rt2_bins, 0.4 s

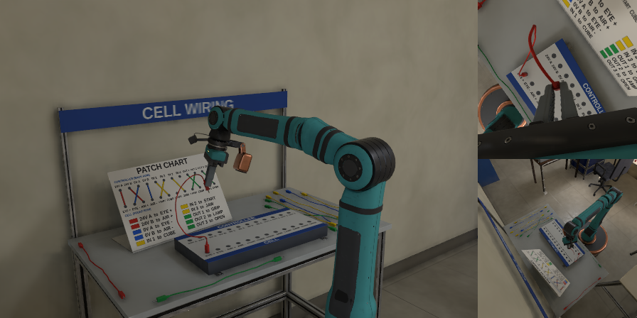R 585 95 251, 12 23 -96, 93 -36 3, 11. Camera -681 878 694, 79 -57 -24, -59 -81 -2

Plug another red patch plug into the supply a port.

0 138 162 72 165 120 121 255
